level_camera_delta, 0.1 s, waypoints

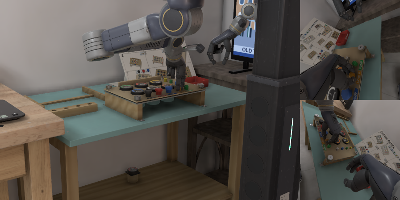R 294 328 1752, 0 100 0, -97 0 23, 25, tips 15 27 124, 24 67 125, 6 66 125, -10 40 66, -21 39 59. L 119 408 1629, -1 100 -1, -23 -1 -97, 10, tips 15 -33 124, 25 -57 126, 6 -59 125, -10 -43 56, -22 -42 51. Base. Camera 500, 0 27 96, 100 -1 0

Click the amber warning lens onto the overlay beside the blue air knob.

R501500500500500500500t500501500i500501500m500500500r500501499l501499499 L500502500501500499502t500502500i500498500m500498500r500501501l500500500 B500500500
